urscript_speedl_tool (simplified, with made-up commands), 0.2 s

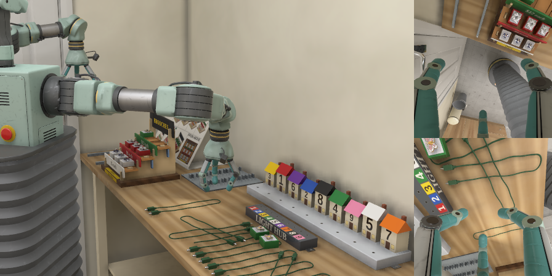R 35 553 1617, -3 100 4, -93 -5 37, 62, tips 0 -39 146, 34 20 146, -33 19 147. L -507 327 2127, 0 100 0, 97 0 -24, 142, tips 0 82 147, 71 -41 147, -71 -41 147. Base. Camera 666, 0 24 97, 100 -1 0

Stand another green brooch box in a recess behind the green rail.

right: speedl(in_tool([0.091, -0.163, 0.012, -0.04, -0.05, 0.74]), a=5)
right: rq_move(144)
right: set_thumb([0.000, 0.000, 0.000])
right: set_index([0.000, 0.000, 0.000])
right: set_middle([0.000, 0.000, 0.000])
left: speedl(in_tool([0.000, 0.000, 0.000, 0.00, 0.00, 0.00]), a=5)
left: rq_move(0)
left: set_thumb([0.000, 0.000, 0.000])
left: set_index([0.000, 0.000, 0.000])
left: set_middle([0.000, 0.000, 0.000])
set_base([0.000, 0.000, 0.00])
